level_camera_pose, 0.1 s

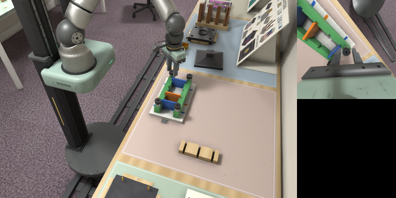R 94 675 855, 0 100 0, -52 0 85, 36. Camera 754, -1 71 71, 100 2 0
R523669464500600500448500585036

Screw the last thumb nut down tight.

R524669464500600500421500561036
